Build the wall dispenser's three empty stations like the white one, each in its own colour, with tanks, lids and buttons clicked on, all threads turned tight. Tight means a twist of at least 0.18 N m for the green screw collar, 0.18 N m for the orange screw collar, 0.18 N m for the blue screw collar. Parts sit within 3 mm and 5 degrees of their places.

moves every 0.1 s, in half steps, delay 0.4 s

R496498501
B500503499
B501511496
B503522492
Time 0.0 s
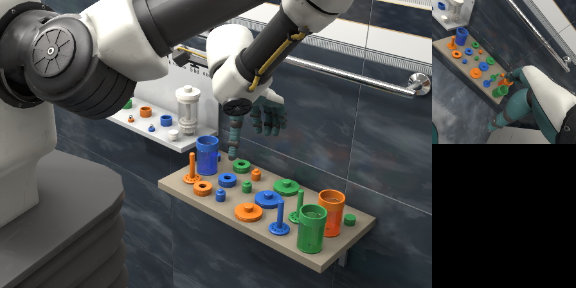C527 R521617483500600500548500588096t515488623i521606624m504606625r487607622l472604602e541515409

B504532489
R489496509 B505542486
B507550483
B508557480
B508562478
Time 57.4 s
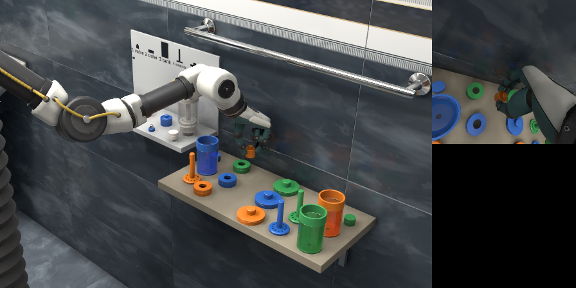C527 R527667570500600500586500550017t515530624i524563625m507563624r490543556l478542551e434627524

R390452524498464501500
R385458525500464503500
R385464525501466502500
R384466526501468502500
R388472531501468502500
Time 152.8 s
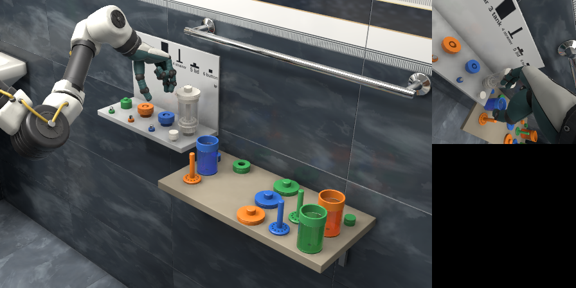C527 R469639590526595482562498579055t515512624i524582625m507582625r490540566l478539560e414632518

hold
hold
hold
hold
R498498501
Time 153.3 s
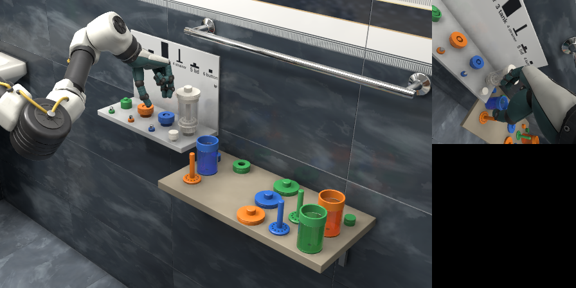C527 R468641587527595484557498582055t515512624i524582625m507582625r490540566l478539560e420623503

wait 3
B499497500
B497490500
B495480499
B493472499
B491466499
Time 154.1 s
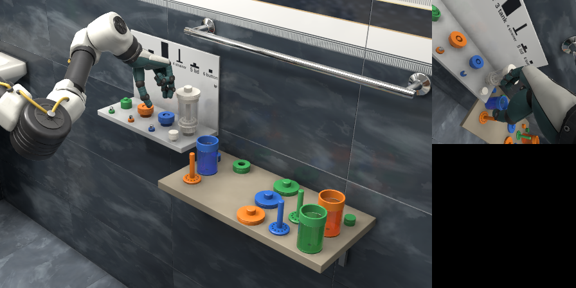C527 R469641587527595484557498582055t515512624i524582625m507582625r490540566l478539560e420623503

B490465499
B491467499
B492472499
B494479499
B497489499
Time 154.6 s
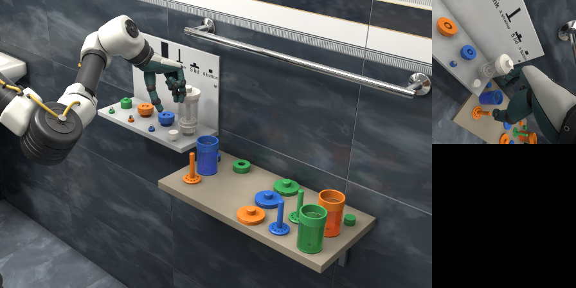C527 R478641579527595484557498582055t515512624i524582625m507582625r490540566l478539560e429622495

hold
hold
hold
hold
hold
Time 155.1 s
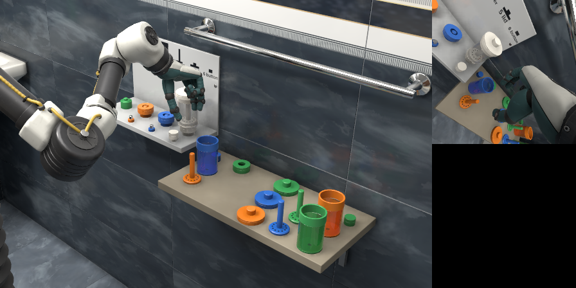C527 R489641569526595484558498582055t515512624i524582625m507582625r490540566l478539560e439623486

hold
hold
hold
R500498503500498500500
R511504504500492500500
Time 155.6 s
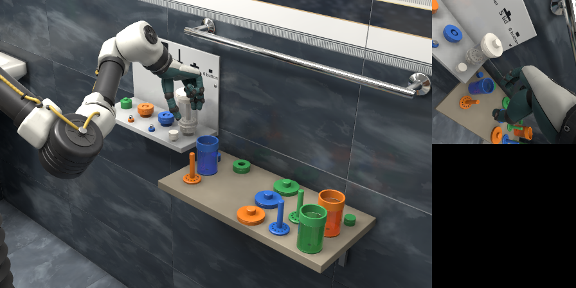C527 R488641570527595483558498582055t515512624i524582625m507582625r490540566l478539560e439623486

R524512509499482498500
R538520514499472498500
R547524519499464498500
R553526520499462498500
R550528519499462498500
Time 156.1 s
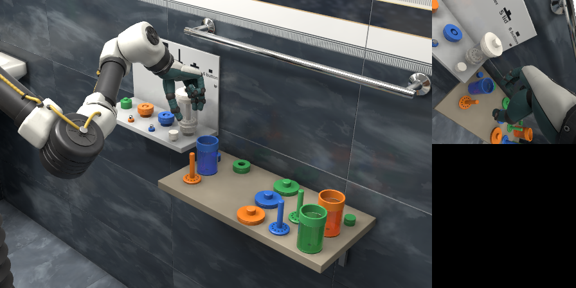C527 R489641570527595484556498583055t515512624i524582625m507582625r490540566l478539560e439622485

R550528519500462497500
R552528518499462496500
R553526517499462496500
R553526517498460497500
R555526519500460497500
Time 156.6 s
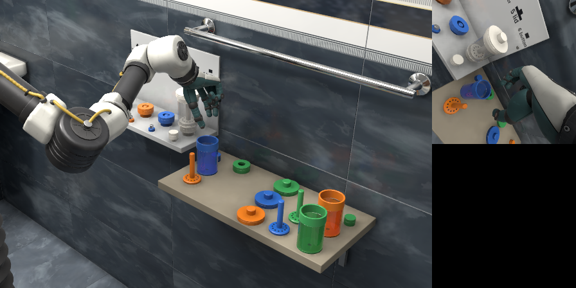C527 R500647573531595490533499594055t515512624i524582625m507582625r490540566l478539560e442620487

R552526518500462497500
R541522514500468497500
R529514511499476496500
R514506505500486497500
hold
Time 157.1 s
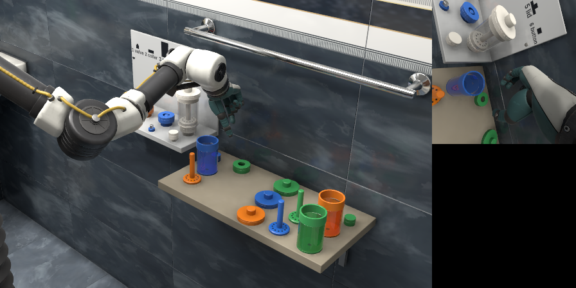C527 R515656579534594501498500600055t515512624i524582625m507582625r490540566l478539560e444620501

hold
hold
hold
hold
hold
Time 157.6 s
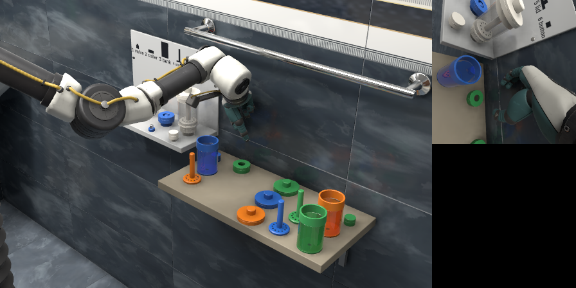C527 R522660582535594508480500598055t515512624i524582625m507582625r490540566l478539560e445617512

R496494498
hold
R496494498
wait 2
R497518500
R497542500
R497568500499500498500
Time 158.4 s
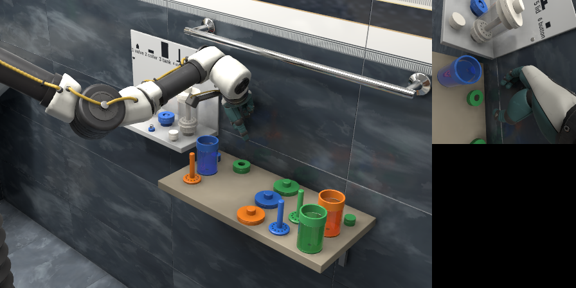C527 R522660582535593507480500598055t515512624i524582625m507582625r490540566l478539560e445617512

R499578498
R498582497
R498572497
R497550500
R496528498
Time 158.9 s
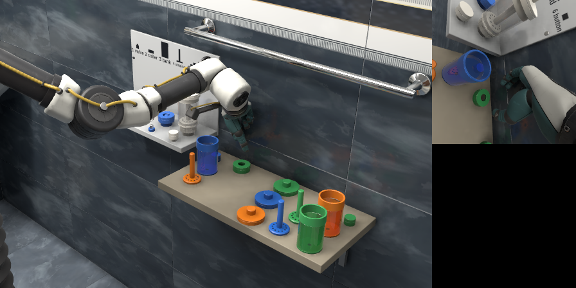C527 R522668582535593507480500598055t515512624i524582625m507582625r490540566l478539560e444619515

R494510499
hold
hold
Rt500505500i500494500m500495500
Ri501490500
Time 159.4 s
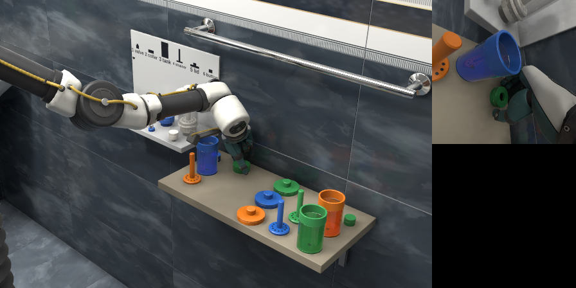C527 R523684582535593507480500598055t515512624i524582625m507582625r490540566l478539560e443618523

Rt500505500m500495500
Rt500504500i500495500m500495500
Rt500504500i500496500m500495500
hold
Rt501502500i500498500m500499499
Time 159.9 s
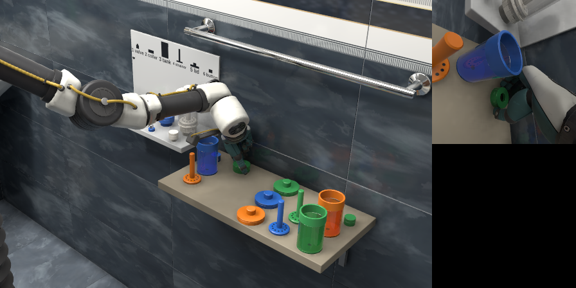C527 R522684582535593507480500598047t515516624i524577625m507578625r490540566l478539560e443618523

Rt501508499i500495499m500497499r500500498l501501498
Rt501513498i499493499m500495498r500500497
Rt501513498l501501497
Rt501514498i499491499m499492498r500500497l501500497
Rr500500497
Rl500500498
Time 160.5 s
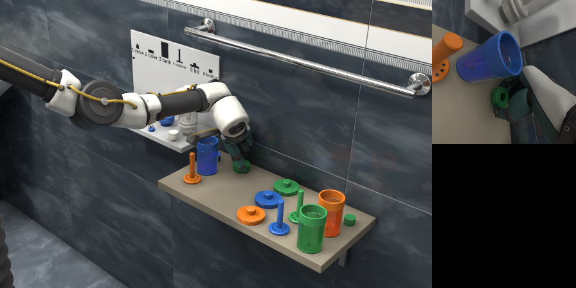C527 R522684582535593507480500598041t515518624i524574625m507574625r490540566l478539559e443618523

Rr500500497l500500498
hold
Rt500514497r500501497l500501498
R498484497
R498458497
R498424497t500512498i500493499m500494499r500501498l500501498
R495400496t500510499i500495499m501496499
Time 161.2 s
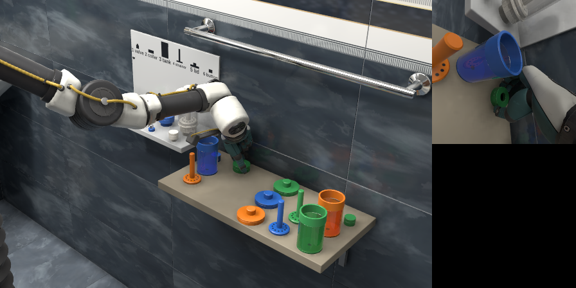C527 R522684582535593507480500598039t515519624i523573626m506573625r490540560l479540554e443618523

R485394497500498500500
R469406496500492500500t501510499r499501499l500501499
R447426493500486500500t501512498i499494499m500495499
R423446488500480500500t502513498i499493499m499494499
R403460486501474502500t502515497m499493498r500501500
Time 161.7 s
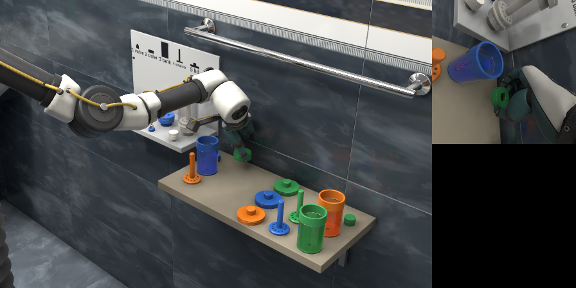C527 R523673581536593507480500598039t514519624i524573626m506573625r490542557l478541552e443619516

R393470486501472502500i499492498
R387474488501470502500
R388478492500472503500
R392484504500472503500
R397494524500474500500
